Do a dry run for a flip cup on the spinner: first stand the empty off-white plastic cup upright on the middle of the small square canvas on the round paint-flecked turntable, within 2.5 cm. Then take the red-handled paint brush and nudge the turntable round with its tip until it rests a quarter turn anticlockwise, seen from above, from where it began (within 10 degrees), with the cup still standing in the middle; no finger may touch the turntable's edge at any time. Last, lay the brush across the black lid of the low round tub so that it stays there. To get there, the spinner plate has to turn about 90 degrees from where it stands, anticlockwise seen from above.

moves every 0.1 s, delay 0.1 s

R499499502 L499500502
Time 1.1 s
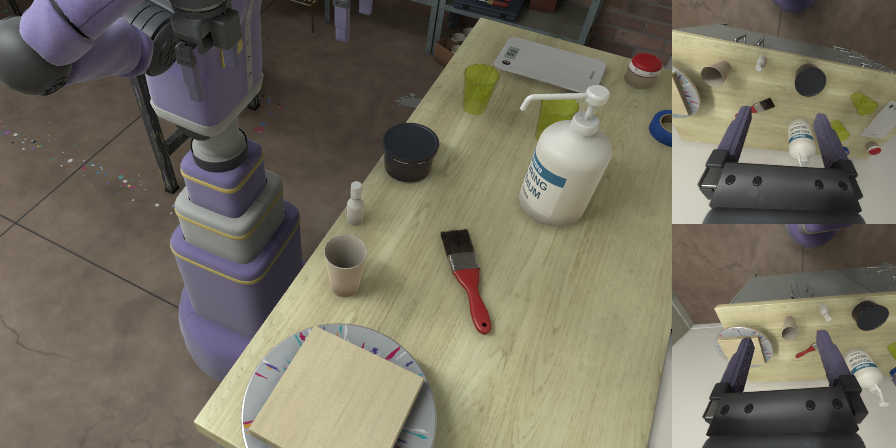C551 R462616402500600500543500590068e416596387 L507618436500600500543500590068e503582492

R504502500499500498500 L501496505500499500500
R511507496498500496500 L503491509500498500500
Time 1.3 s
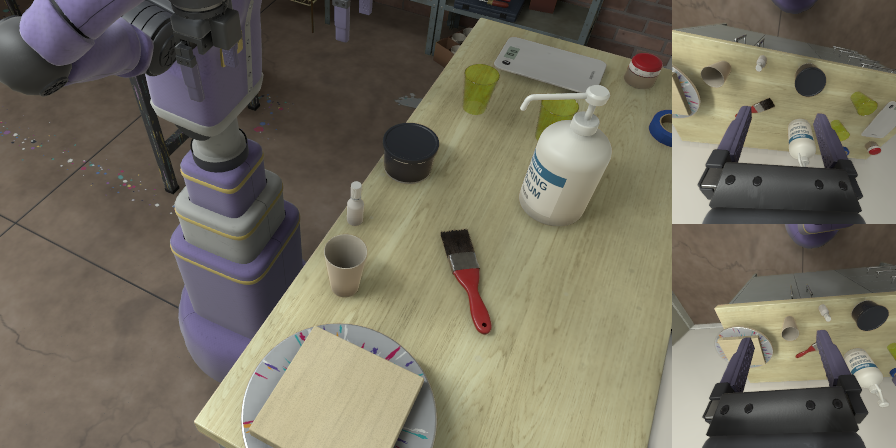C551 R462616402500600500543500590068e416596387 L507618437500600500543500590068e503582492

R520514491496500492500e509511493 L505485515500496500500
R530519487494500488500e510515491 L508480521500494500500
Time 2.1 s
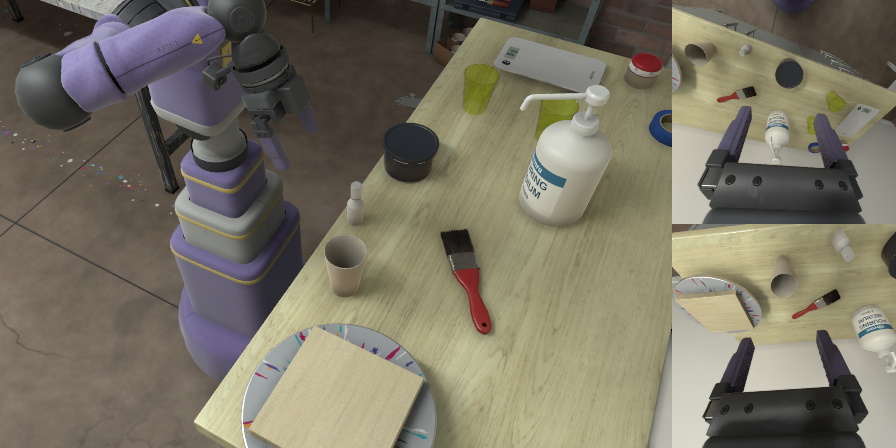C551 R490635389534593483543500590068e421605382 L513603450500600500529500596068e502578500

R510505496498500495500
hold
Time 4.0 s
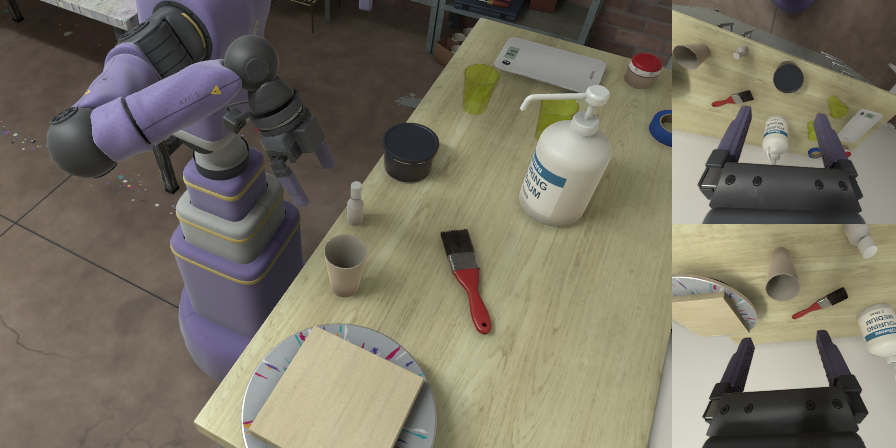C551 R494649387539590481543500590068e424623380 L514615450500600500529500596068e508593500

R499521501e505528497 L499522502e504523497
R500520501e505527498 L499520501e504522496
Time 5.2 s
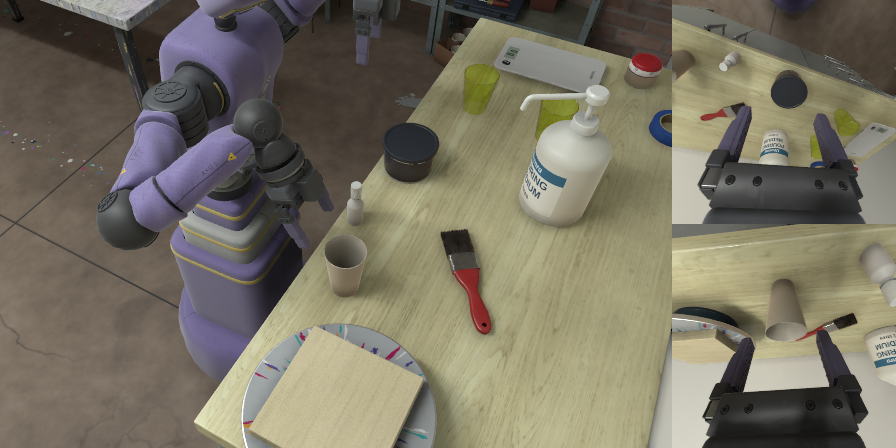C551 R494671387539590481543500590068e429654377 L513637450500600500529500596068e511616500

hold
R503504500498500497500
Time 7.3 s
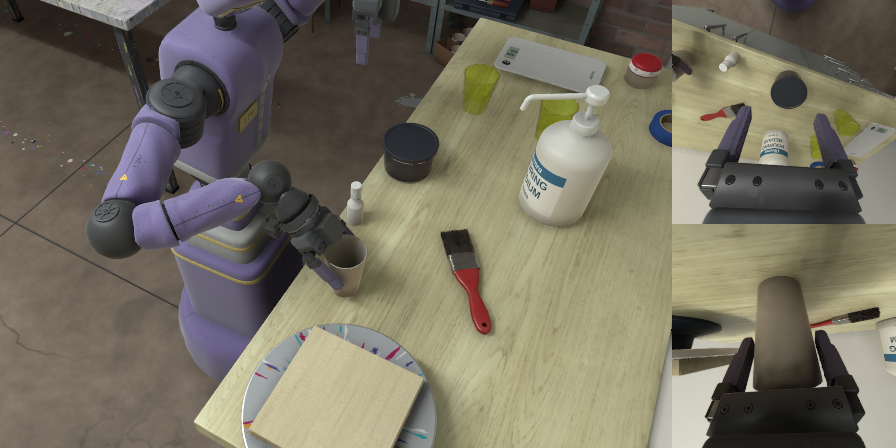C551 R507689380563572470543500590065e424660378 L513637451500600500529500596068e511616500

R499499502500500500497
hold
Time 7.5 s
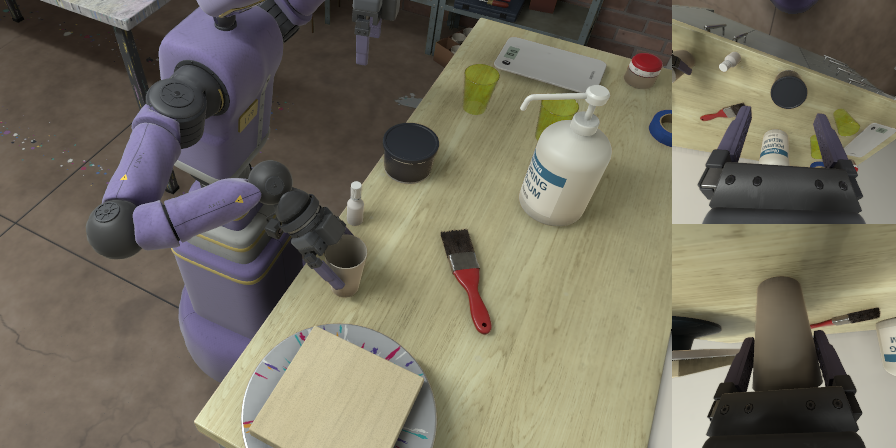C551 R507689380562572470543500590062e424660378 L513637451500600500529500596068e511616500

R500499501499500500497
hold
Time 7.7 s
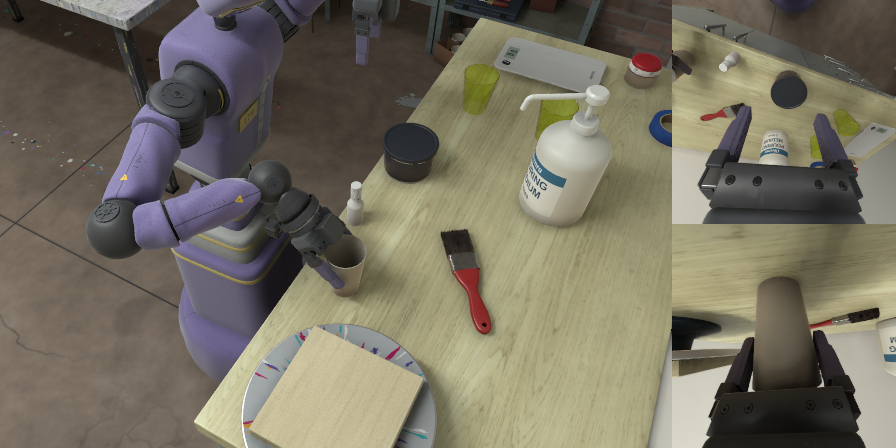C551 R507689381562572470543500590060e424660378 L513637451500600500529500596068e511616500

hold
hold
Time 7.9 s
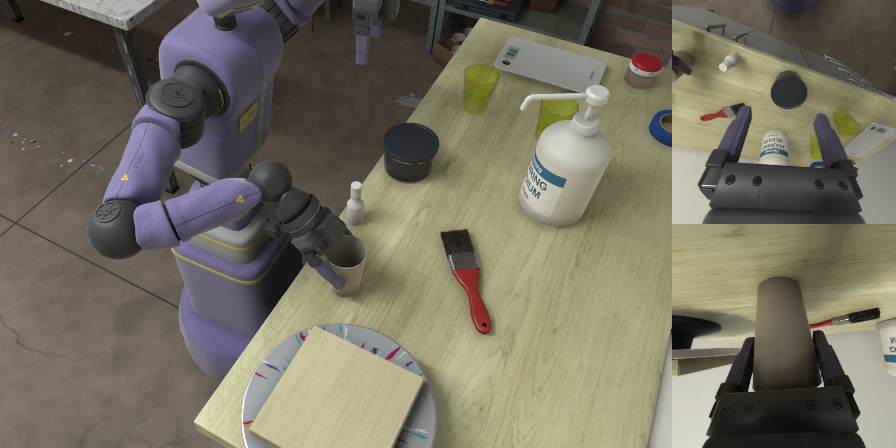C551 R507689380562572470543500590059e424660378 L513637451500600500529500596068e511616500

hold
R499491502
R499480501
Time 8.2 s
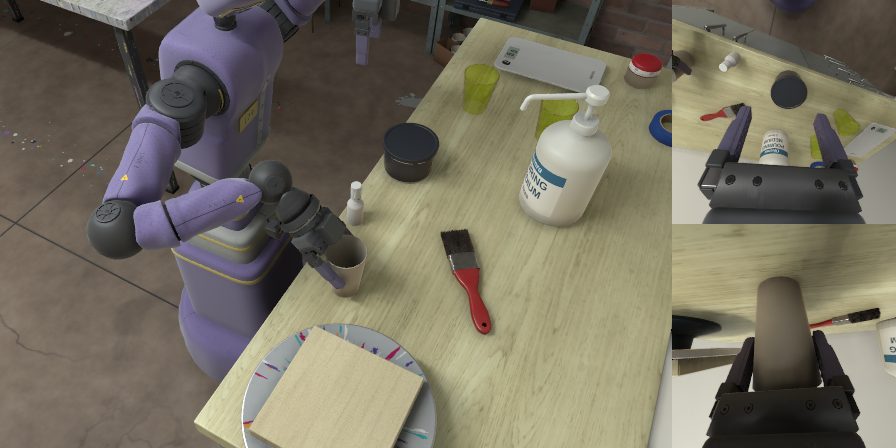C551 R507689380562572470543500590059e424660378 L513637451500600500529500596068e511616500

R499469499
R499462494
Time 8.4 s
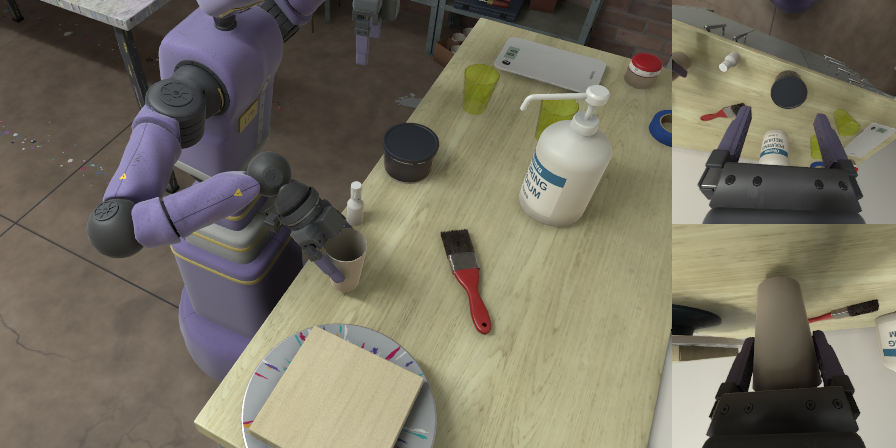C551 R507684380562572470543501590059e424659378 L513637451500600500529500596068e511616500

R499460484
R498463473500501500500
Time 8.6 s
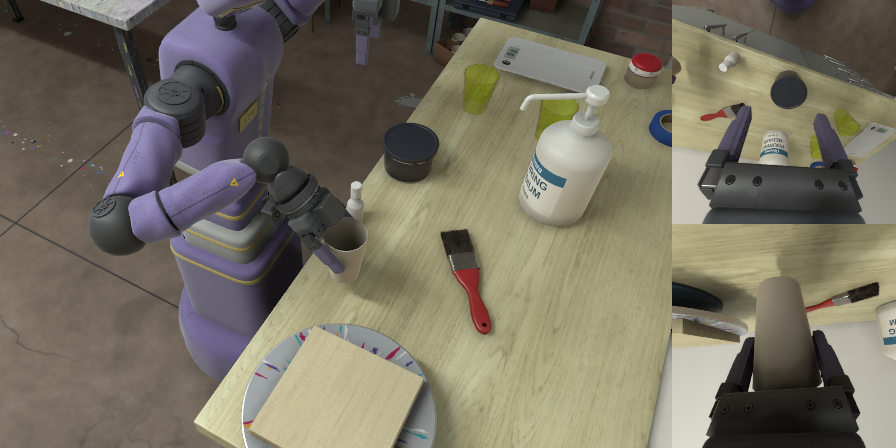C551 R506675378562572470543501590059e425658377 L513637451500600500529500596068e511616500

R498472463500502499500
R498482456500502499500
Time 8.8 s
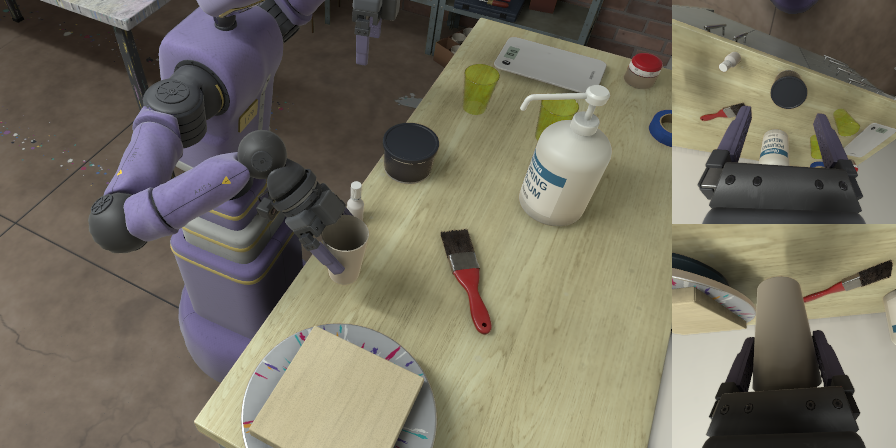C551 R506667371562572470544500590059e426656377 L513637451500600500529500596068e511616500

R497490452499502500500
R497494451499502500500
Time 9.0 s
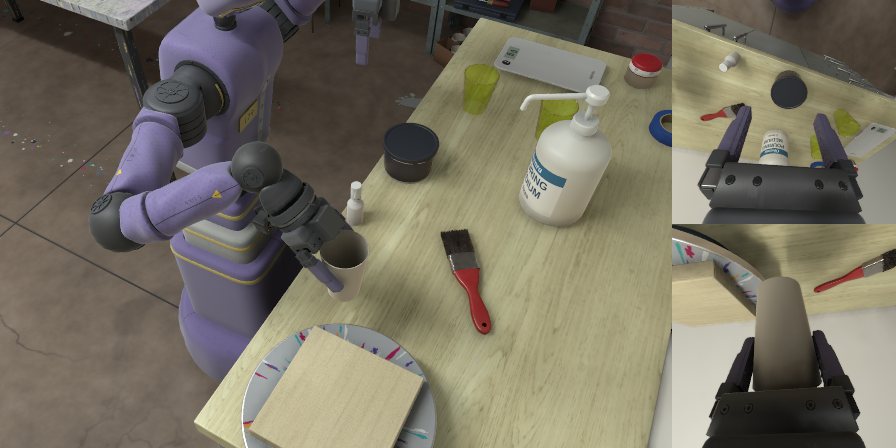C551 R506665363562572469545499589059e426656377 L513637450500600500529500596068e511616500

R497495451499503500500
R496495451499503500500
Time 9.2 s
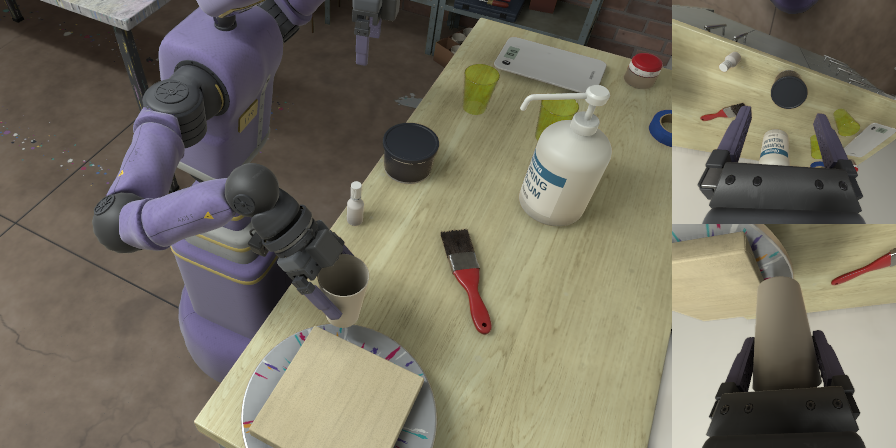C551 R505663349562572469546499589059e428656377 L513637450500600500529500596068e511616500

R497495451499503500500
R497495454
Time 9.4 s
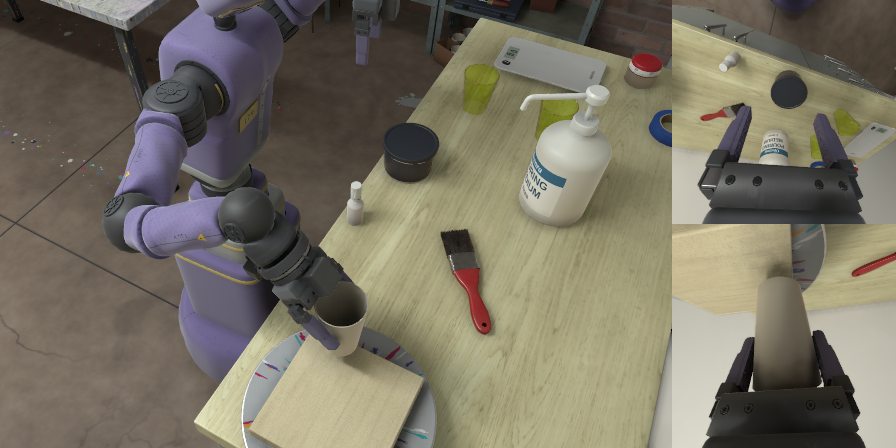C551 R505662338561572468547499588059e431655377 L513637450500600500529500596068e511616500

R497500465
R498505476499502500500
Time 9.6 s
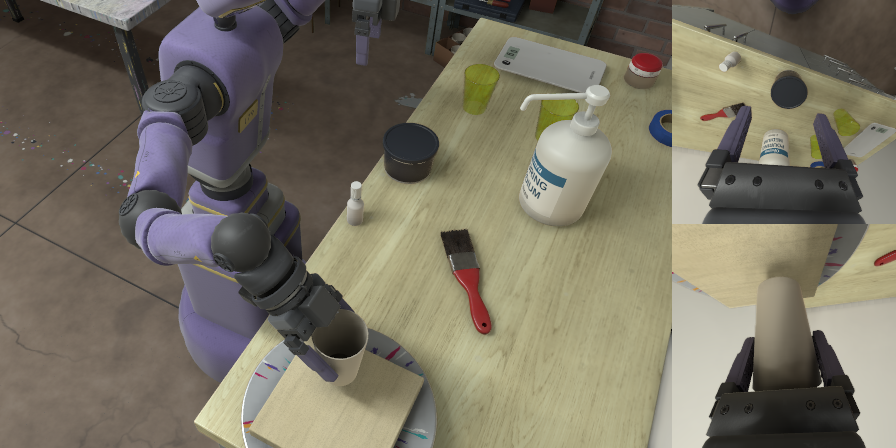C551 R504661328561572468548499588059e437654377 L513637450500600500529500596068e511616500

R498509486
R498512495
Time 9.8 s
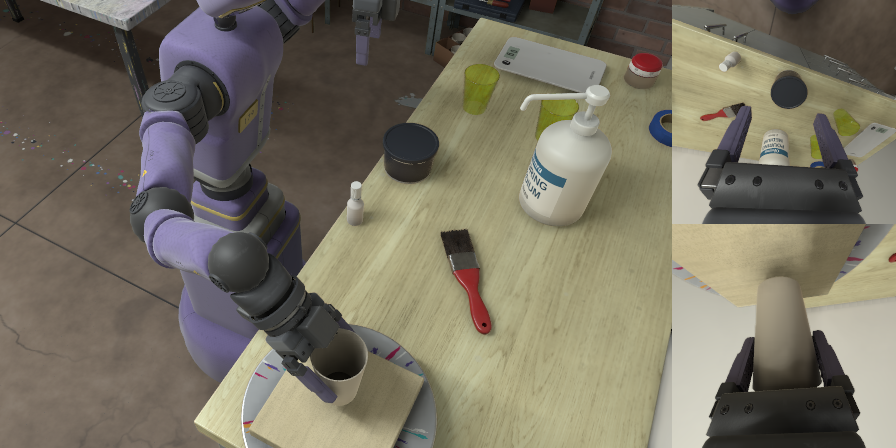C551 R504662324561572467548499588059e441653377 L513637450500600500529500596068e511616500

R498513499
R499511502
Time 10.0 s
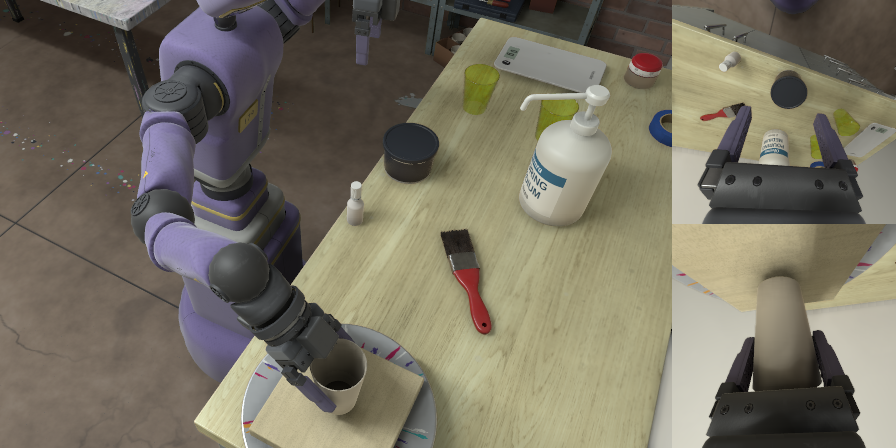C551 R504666322561572466549499587059e441654377 L513637451500600500529500596068e511616500

R499506503
hold
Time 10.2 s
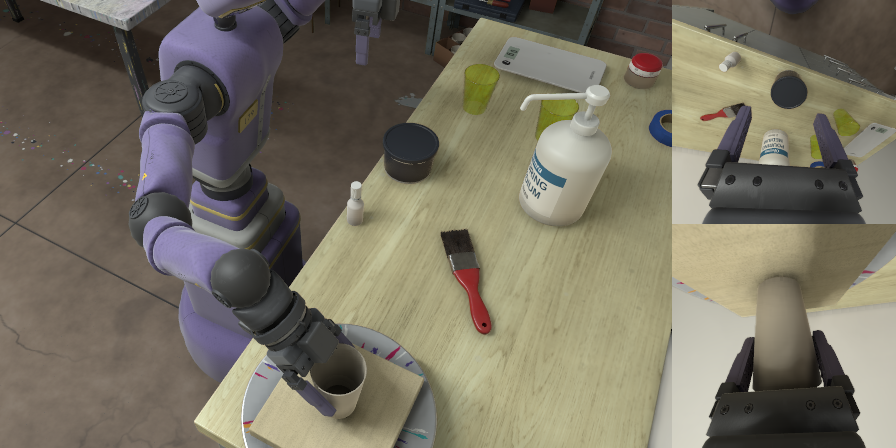C551 R504668322561572466549500587059e440655377 L513637451500600500529500596068e511616500

R499500502
hold
R499500502500500500508
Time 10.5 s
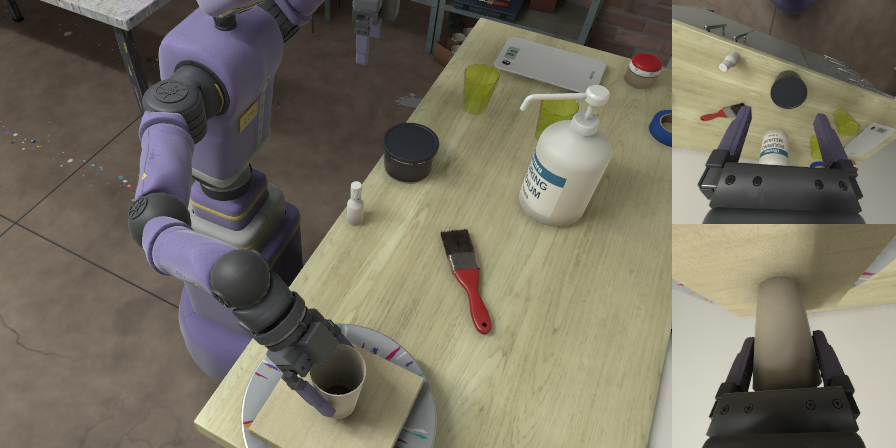C551 R504668322561572466549500587059e439655377 L513637451500600500529500596068e511616500

hold
hold
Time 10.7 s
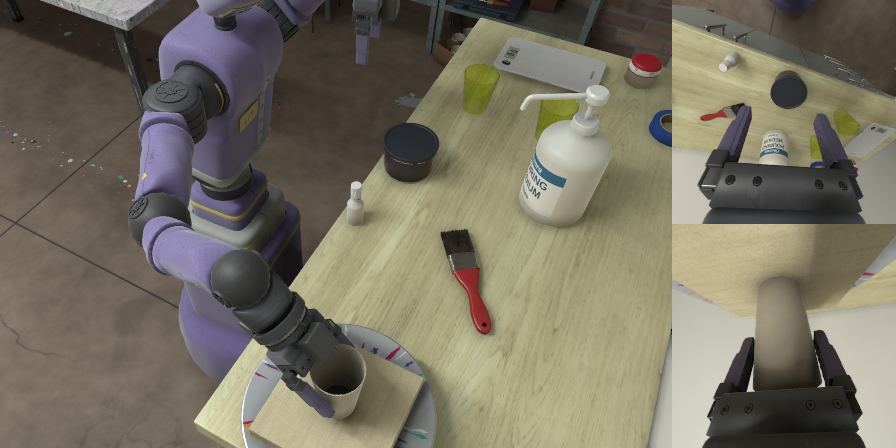C551 R504668322561572466549500587067e440655377 L513637451500600500529500596068e511616500

hold
R498497503
R494492506
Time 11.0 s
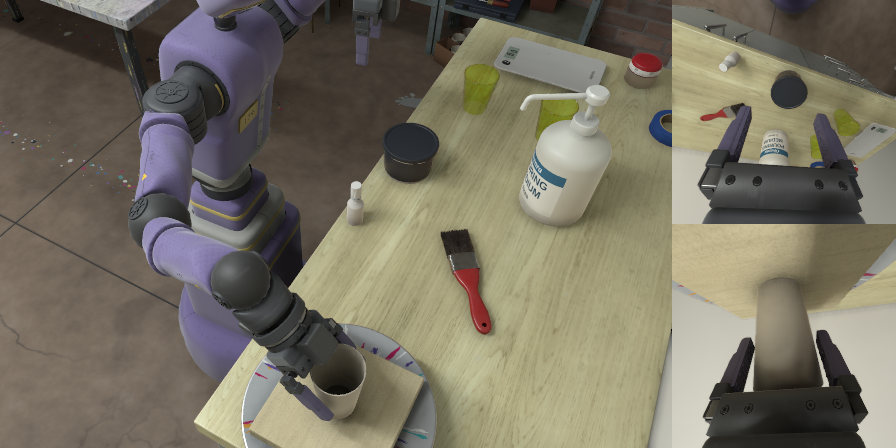C551 R504668322561572466549500587067e439656377 L513637450500600500529500596068e511616500

R488485509e491494499
R480475513
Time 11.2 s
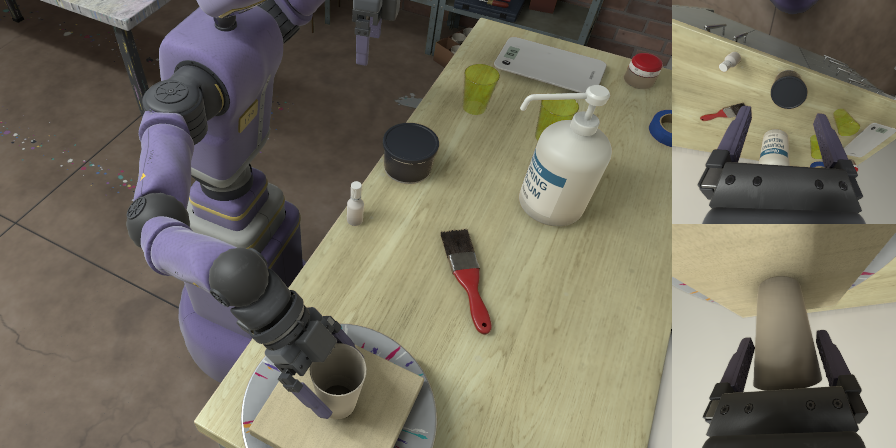C551 R503667323561572466549500587067e438655377 L513637451500600500529500596068e511616500

R476470518500501500500
R490480527501504501500
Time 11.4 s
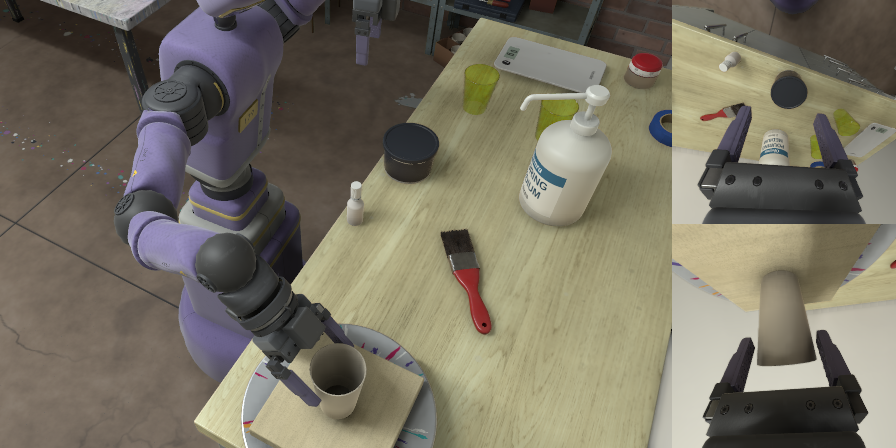C551 R499662325561572466549500587067e434653377 L513637450500600500529500596068e511616500

R508494535502508502500
R524507537503510503500
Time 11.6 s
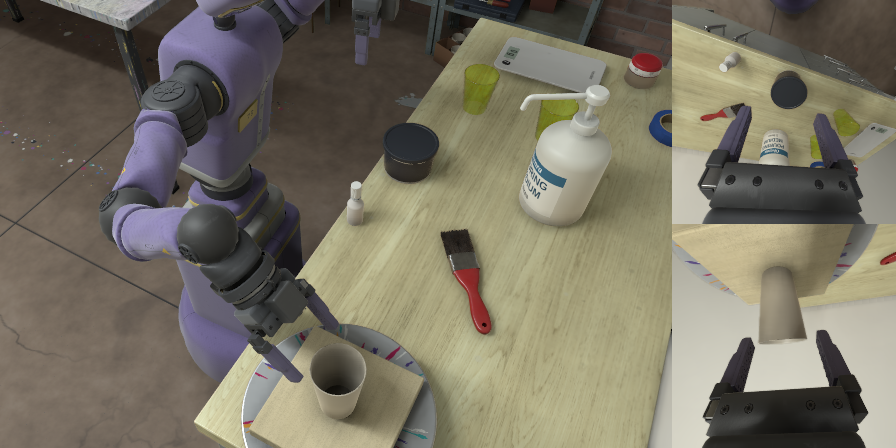C551 R496657330559572464552500585067e430653377 L513637451500600500529500596068e511616500

R533516536503510503500
R535520535503511502500
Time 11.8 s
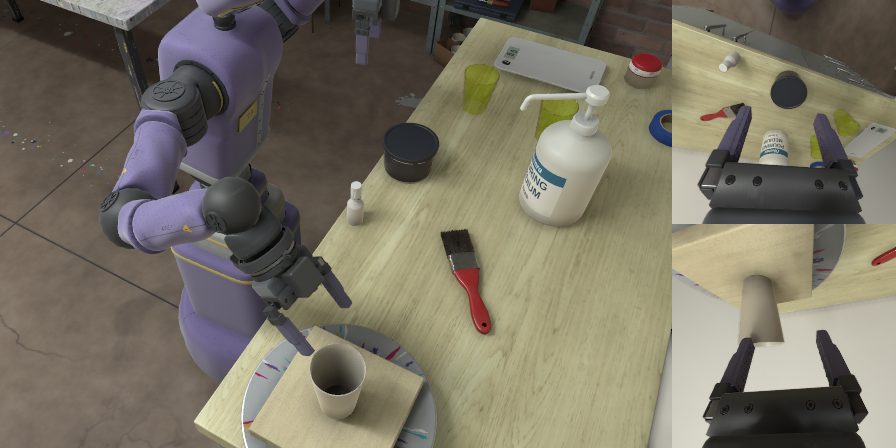C551 R501658338555574461559499581067e432653377 L513637451500600500529500596068e511616500

R535519535503511502500
R535519535503510502500e537501505
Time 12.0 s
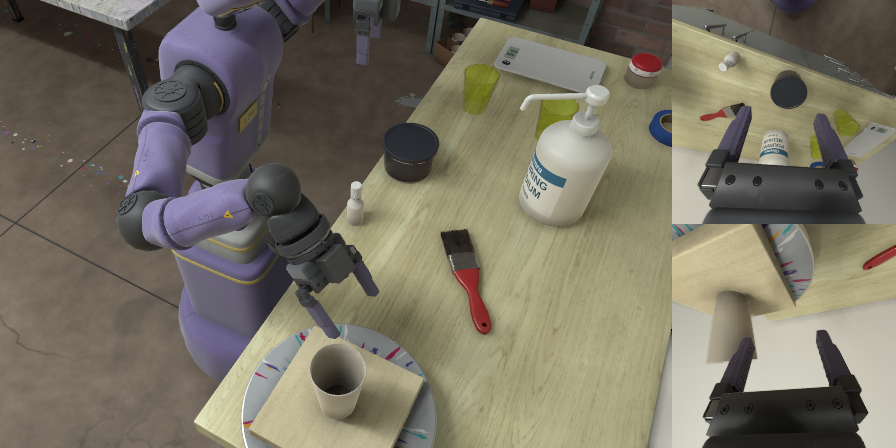C551 R509663346550576458566499576067e437654377 L514637451500600500529500596068e511616500

R535519535503511502500e538499508
R534519535504511502500e542502512
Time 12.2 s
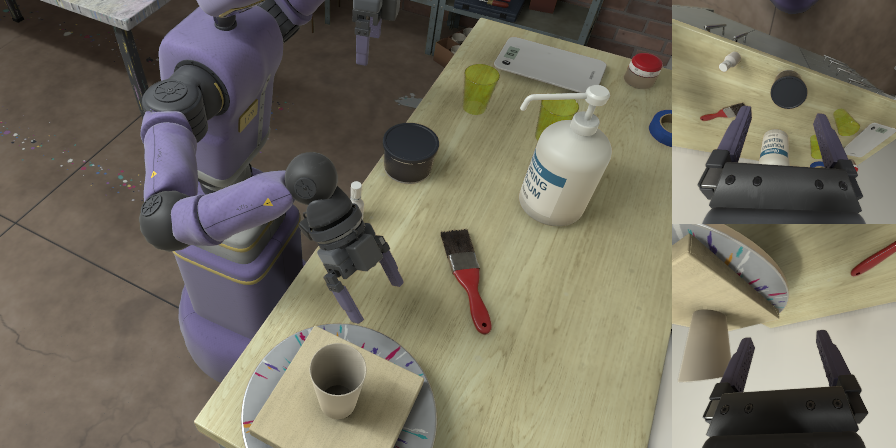C551 R517667353545578456571498570067e445655378 L513637451500600500529500596068e511616500

R534519535504511502500
R534519535503511503500
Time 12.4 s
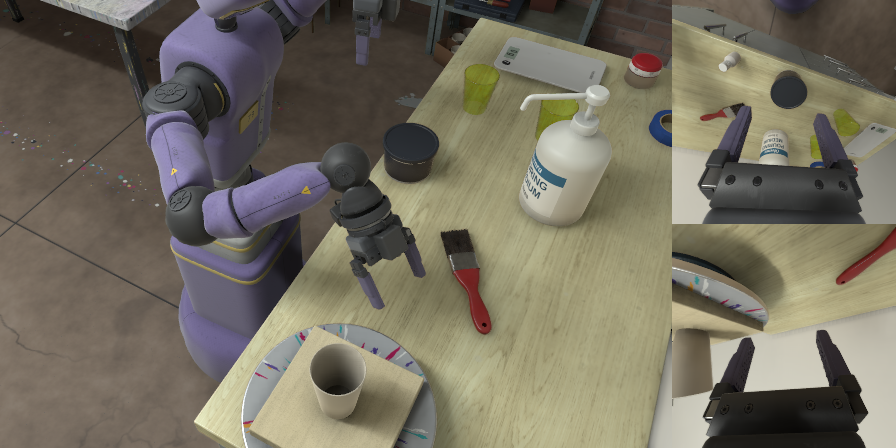C551 R523671359540579455576498565067e454655380 L513637451500600500529500596068e511616500

R535519536503510503500
R535519536503510502500
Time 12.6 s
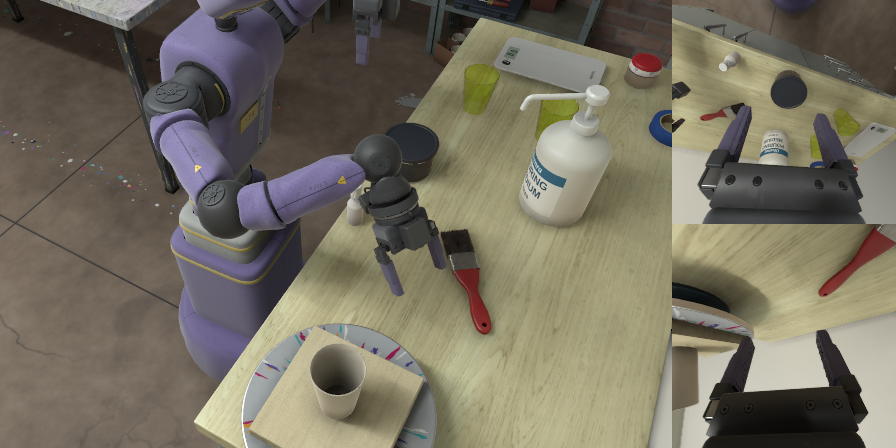C551 R531676366535582454582498558067e464656385 L513637451500600500529500596068e511616500

R534519535503511502500
R530518532503510502500
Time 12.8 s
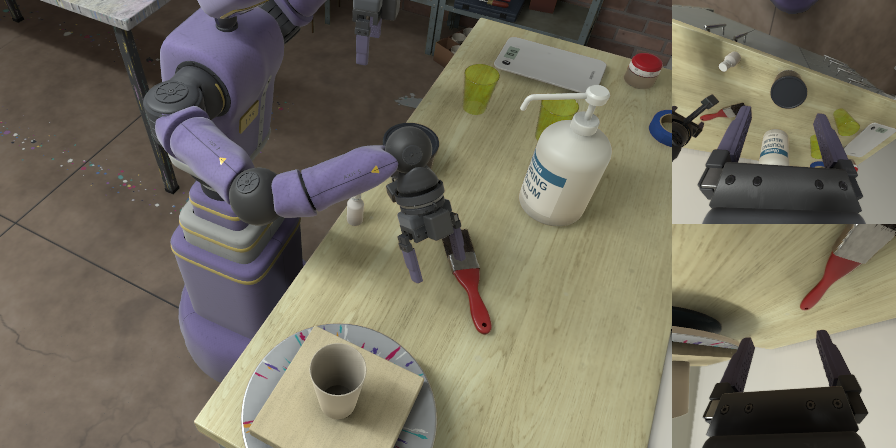C551 R539680374529584453586499551067e474656392 L513637451500600500529500596068e511616500

R527515528502508501500
R519511521502506501500
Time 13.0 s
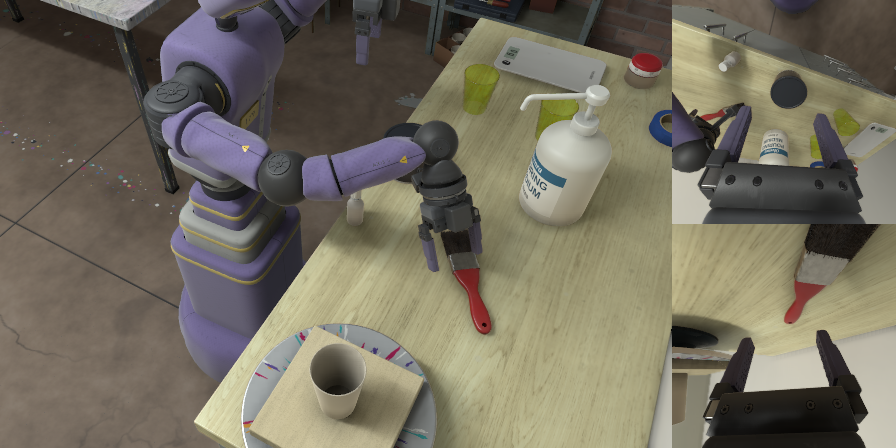C551 R549685383522585453591500541067e483656402 L514637451500600500529500596068e511616500

R511507514501504500500
R502503507e512493537
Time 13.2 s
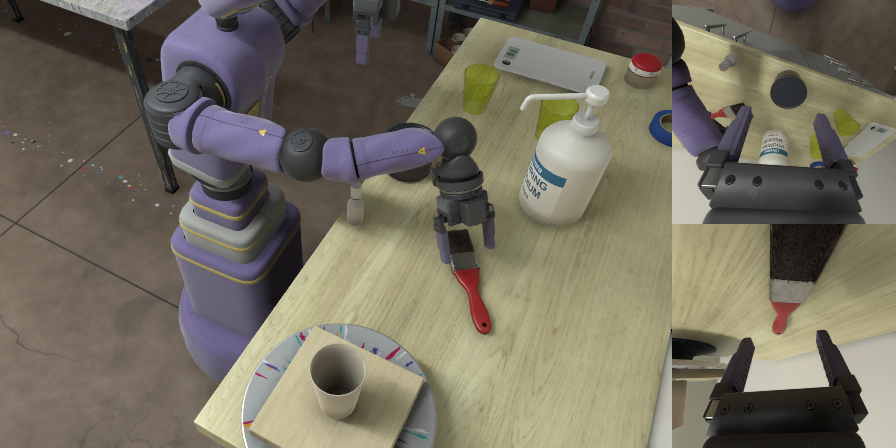C551 R554688388518586453593500536067e489655413 L514637451500600500529500596068e511616500

R496500503500500500500e504496517
hold
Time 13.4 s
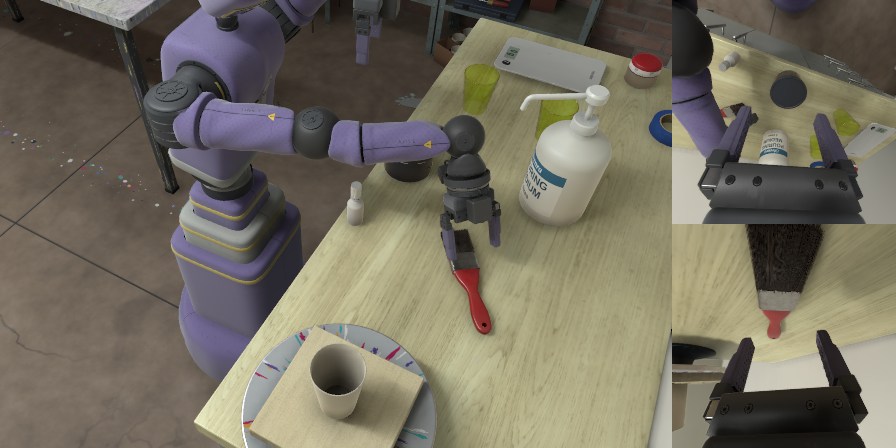C551 R556689389517586453594500535067e492653422 L514637451500600500529500596068e511616500

hold
hold
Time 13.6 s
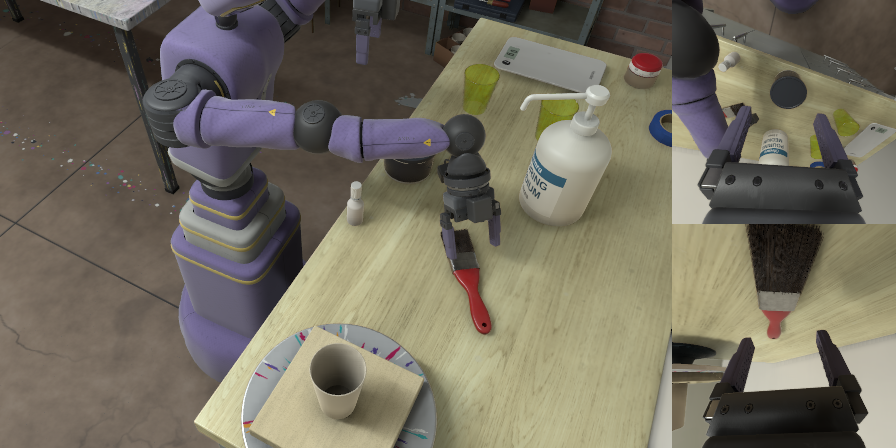C551 R556689390517586453594500535067e492653423 L513637451500600500529500596068e511616500

hold
R494506500e498507491
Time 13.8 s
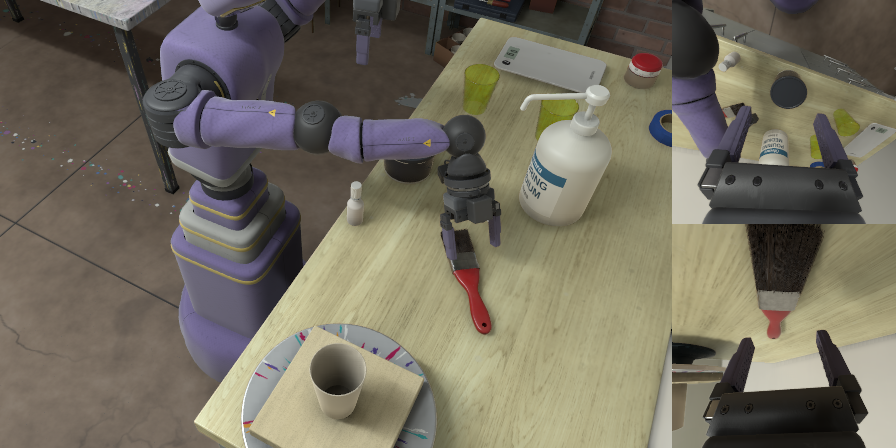C551 R556689389517586453594500535067e492653423 L514637451500600500529500596068e511616500

R493514500
R493518500
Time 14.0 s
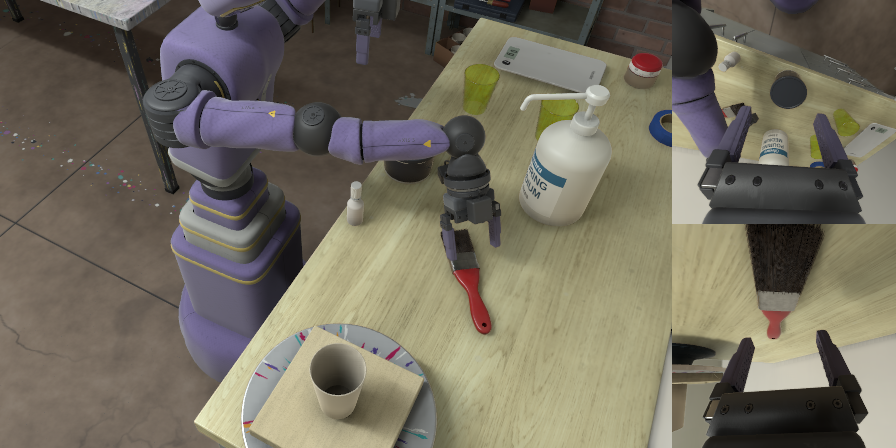C551 R556690389517586453594500535067e492654421 L513637451500600500529500596068e511616500

R493518500
R494515501
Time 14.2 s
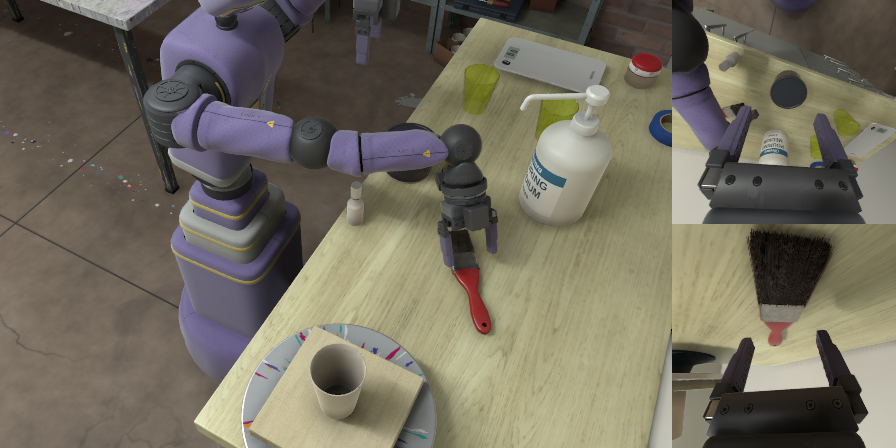C551 R556694389517586453594500535067e491657417 L514637451500600500529500596068e511616500

R495511502
R495509501
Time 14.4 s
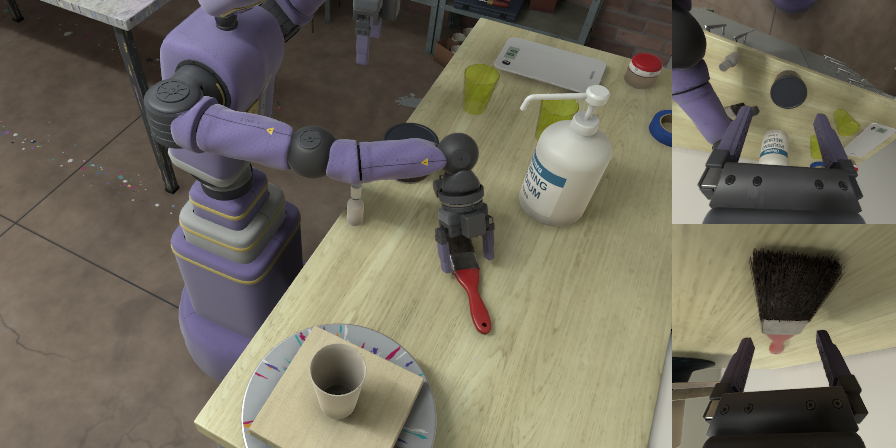C551 R555698389517586453594500535067e490659416 L513637451500600500529500596068e511616500

R496507501
R496503501
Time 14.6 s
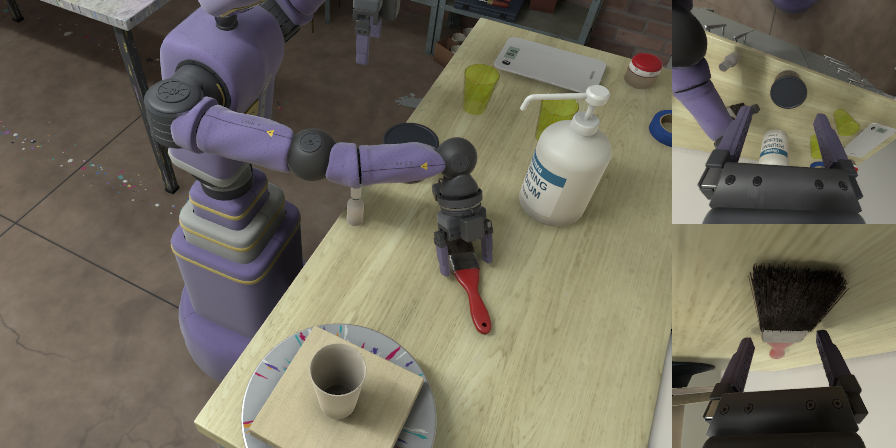C551 R555700389517586453594500535067e490661415 L513637451500600500529500596068e511616500

hold
hold
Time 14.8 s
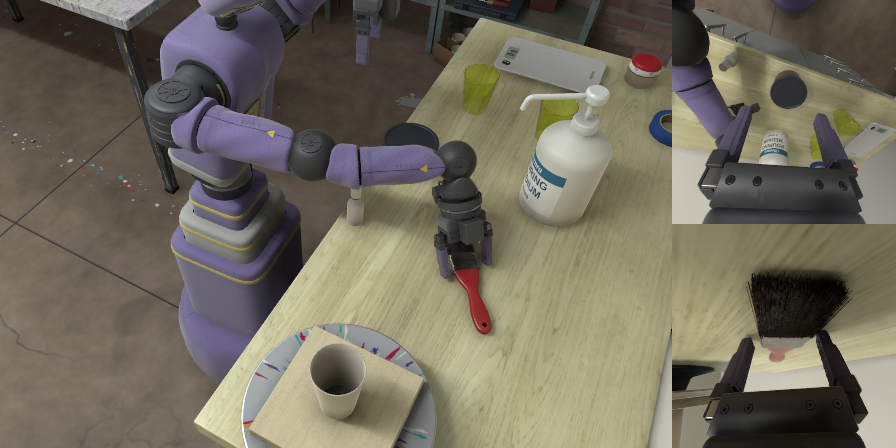C551 R555702389517586453594500535067e490661416 L514637451500600500529500596068e511616500

R495499501500500500460
R496500501500500500460
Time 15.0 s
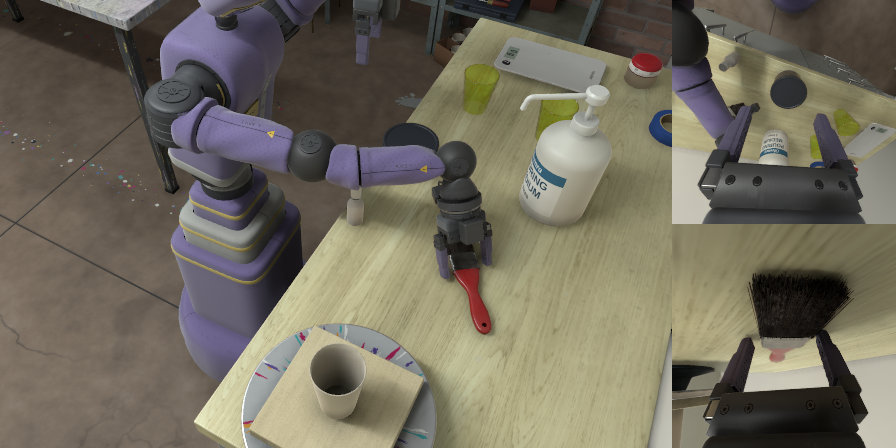C551 R555702389517586453594500535067e490661416 L513637451500600500529500596068e511616500

R496500502500500499460
R495499502500500499460
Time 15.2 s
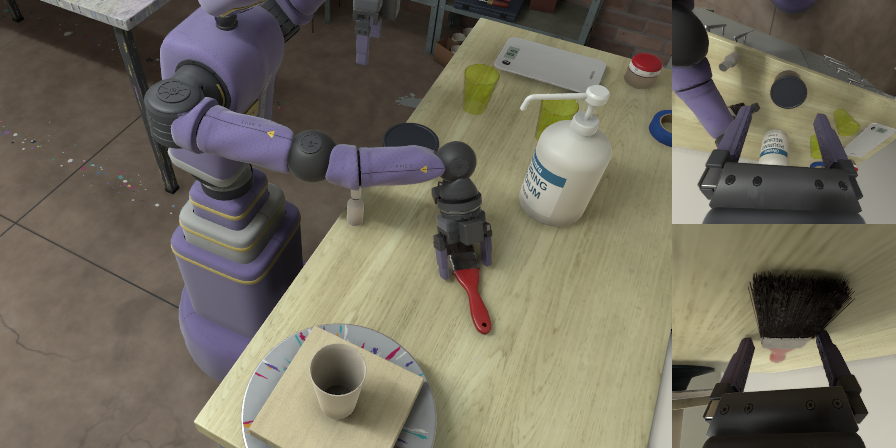C551 R555702389517587453594500535065e490661416 L513637451500600500529500596068e511616500

R495499501500500500460
R496499501500500500490
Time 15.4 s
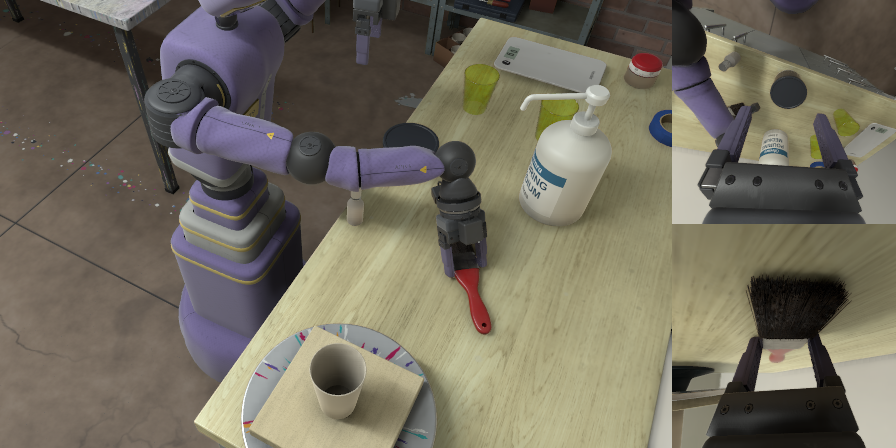C551 R555702389518586453594500535048e490662415 L514637451500600500529500596068e511616500

R496499501500500500490
R496499501500500500490
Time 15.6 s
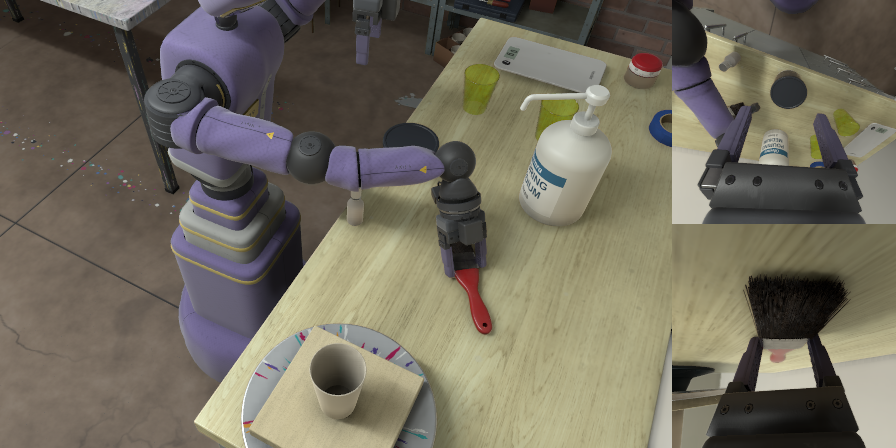C551 R555702389518586453594500535048e490662415 L513637451500600500529500596068e511616500

hold
hold
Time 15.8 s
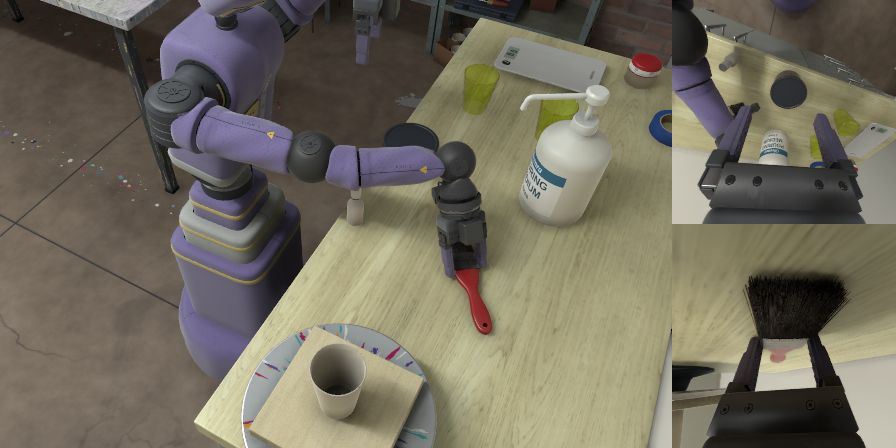C551 R555702389518586453594500535048e490661416 L513637451500600500529500596068e511616500

hold
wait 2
R495490501 L502496499498499498500
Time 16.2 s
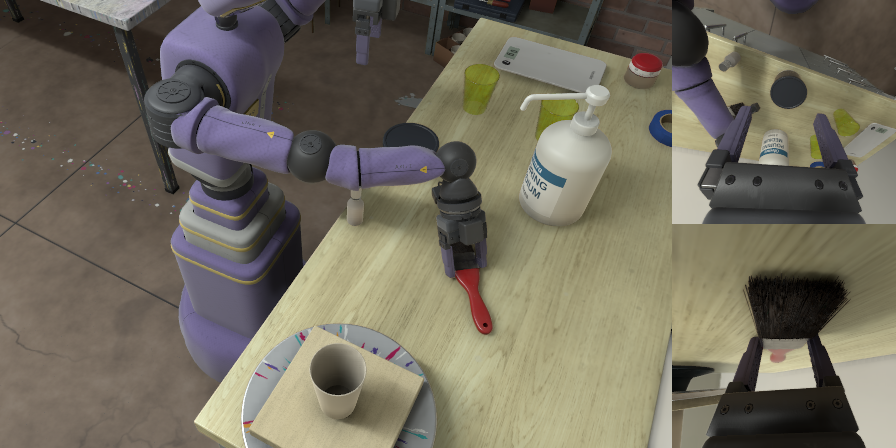C551 R555702389518586453594500535048e490661416 L513637451500600500529500596068e511616500

R494479501 L506492497495499496500
R491467500499501501500 L510488494492498493500e494494501
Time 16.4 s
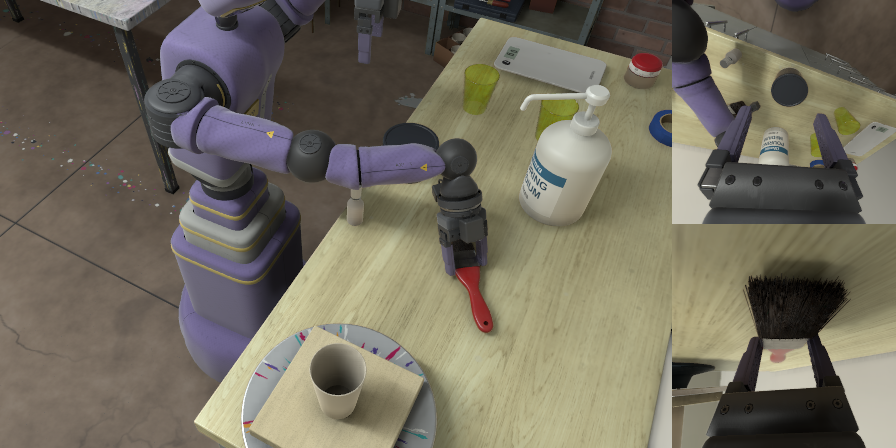C551 R555699389518586453594500535048e490661415 L515636450502600498528502596068e511616500

R486459497497503501500 L514484492490497491500e492492501
R476456493494505502500 L517481491488497490500
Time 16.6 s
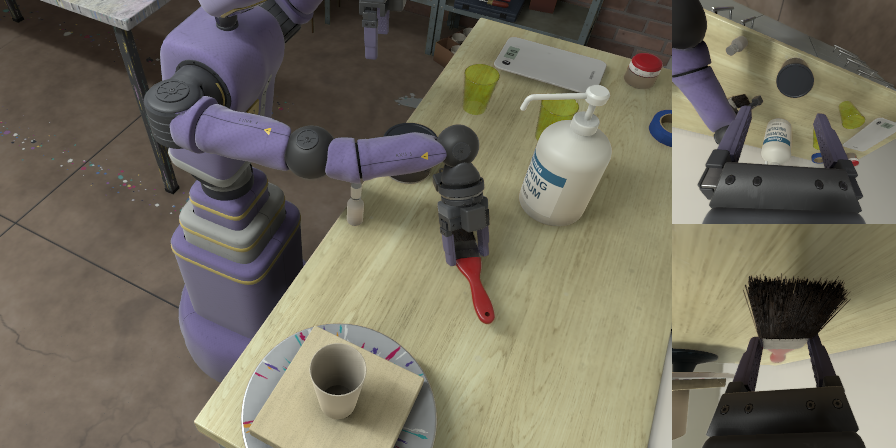C551 R554691388516586452594501534048e490657414 L518633448507599491526507596068e509614501

R467457489491508504500 L518480490487497490500
R461461485489510506500 L517481491488497490500
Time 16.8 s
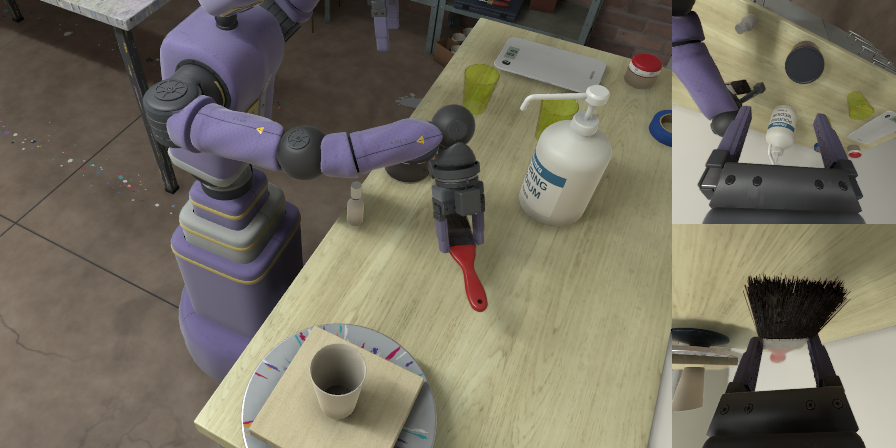C551 R548681386513583446595505530048e487654410 L522628446515597482525514596068e508613501

R457465483488511506500e487487481 L515483492490498491500
R456467483487512506500e483476482 L511487494492498493500e500501496
